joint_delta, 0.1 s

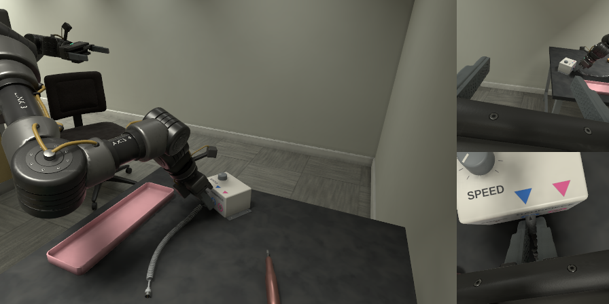R joints -38 58 40 115 -67 -36 -82, 336 -619 28, 45 -21 -87, -31 -95 7, 11. L joints 47 38 -29 127 -47 -2 -107, 488 56 350, 28 -96 -7, -95 -27 -14, 110. Torso joints 704. Camera -220 -1059 493, 76 52 -40, 58 -82 4

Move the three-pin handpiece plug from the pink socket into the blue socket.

R502495500500510496493489 L501498499497499500499500
